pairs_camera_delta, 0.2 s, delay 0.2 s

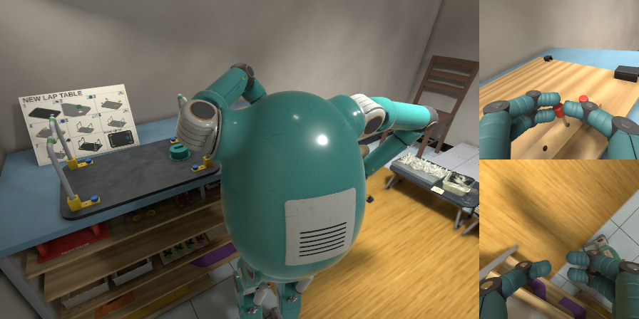R 499 260 1188, 2 85 53, -30 51 -81, 18, tips 0 -18 130, 12 17 131, -12 17 131. L 168 -141 1237, -2 -28 96, 94 33 12, 4, tips 0 13 130, 12 -7 130, -12 -11 131. Base. Camera 1466, -1 -84 -54

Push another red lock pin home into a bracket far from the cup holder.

R: position x=+0 y=+0 z=+0 thumb thumb_x=+0 thumb_y=+0 thumb_z=-1 index index_x=+0 index_y=+0 index_z=+0 middle middle_x=+0 middle_y=+0 middle_z=+0 | L: position x=+0 y=-10 z=-6 rotation rx=+0.0 ry=+0.0 rz=+0.1 grip=-4 thumb thumb_x=+0 thumb_y=-4 thumb_z=-2 index index_x=+0 index_y=+1 index_z=+0 middle middle_x=+0 middle_y=+6 middle_z=-3 | base forward=+0 left=+0 turn_left=+0.0
